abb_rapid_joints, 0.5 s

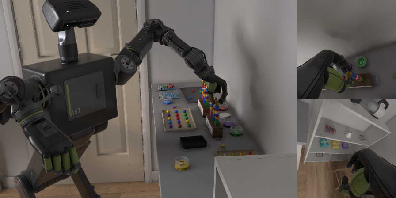R joints 80 80 -55 132 81 -82 43, 389 -285 239, 1 1 -100, 99 16 1, 13, tips 17 27 106, 18 67 107, 7 44 74, -10 40 66, -21 39 60. L joints 40 119 -51 129 64 -70 94, 287 534 163, 0 0 -100, -42 -91 0, 19, tips 15 -30 124, 23 -63 125, 6 -64 125, -10 -41 66, -21 -39 60. Torso joints 373. Base. Camera 1014 -620 660, -66 67 -34, 72 69 -4
T_ROB_R: MoveAbsJ [80.3,80.1,-55.2,132.0,80.7,-82.0,42.6], vmax, fine, tool0;
T_ROB_R: g_MoveTo 12.9;
T_ROB_R: Set_thumb [17.2,27.2,106.5];
T_ROB_R: Set_index [17.5,66.6,107.5];
T_ROB_R: Set_middle [6.6,43.7,74.1];
T_ROB_R: Set_ring [-9.6,40.0,65.9];
T_ROB_R: Set_little [-21.4,38.5,59.9];
T_ROB_L: MoveAbsJ [40.4,119.4,-50.9,129.4,64.3,-69.9,94.2], vmax, fine, tool0;
T_ROB_L: g_MoveTo 18.7;
T_ROB_L: Set_thumb [15.4,-30.1,124.1];
T_ROB_L: Set_index [23.3,-63.4,125.0];
T_ROB_L: Set_middle [6.2,-64.1,125.3];
T_ROB_L: Set_ring [-9.8,-40.6,66.1];
T_ROB_L: Set_little [-21.0,-39.0,60.0];
Set_torso [373.0];
Set_base [0.0,0.0,0.0];

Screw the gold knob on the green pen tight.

T_ROB_R: MoveAbsJ [80.2,80.2,-55.2,132.0,80.7,-81.9,42.5], vmax, fine, tool0;
T_ROB_R: g_MoveTo 13.1;
T_ROB_R: Set_thumb [17.1,26.6,106.4];
T_ROB_R: Set_index [17.5,66.6,107.4];
T_ROB_R: Set_middle [6.6,43.8,73.6];
T_ROB_R: Set_ring [-9.6,40.6,65.4];
T_ROB_R: Set_little [-21.3,38.6,59.9];
T_ROB_L: MoveAbsJ [33.0,102.8,-35.2,122.1,67.8,-104.6,122.6], vmax, fine, tool0;
T_ROB_L: g_MoveTo 6.7;
T_ROB_L: Set_thumb [15.5,-35.8,124.1];
T_ROB_L: Set_index [23.4,-56.6,125.0];
T_ROB_L: Set_middle [6.2,-55.5,125.4];
T_ROB_L: Set_little [-20.6,-39.1,60.1];
Set_base [-0.1,0.1,0.0];
